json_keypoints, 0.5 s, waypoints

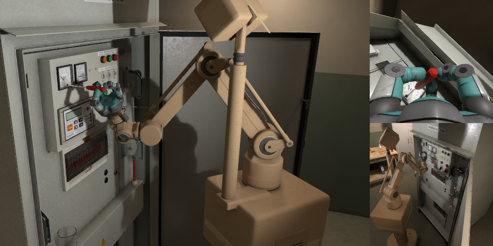R 224 576 673, -22 45 87, 57 -66 49, 21, tips 0 -22 107, 18 10 107, -17 10 107. Camera -918 850 920, 84 -44 -31, -46 -89 3
{"arm": {"points": [251.1, 522.9, 569.2, 212.7, 589.8, 663.4, 235.9, 563.0, 683.1], "thumb": [0.0, -22.2, 107.2], "index": [17.8, 10.3, 107.4], "middle": [-16.7, 9.6, 107.4]}}

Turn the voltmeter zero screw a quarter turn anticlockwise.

{"arm": {"points": [252.4, 525.4, 569.5, 218.2, 587.3, 667.3, 232.9, 570.2, 679.8], "thumb": [1.0, -11.3, 98.5], "index": [11.0, 0.4, 98.7], "middle": [-15.6, 0.6, 102.4]}}
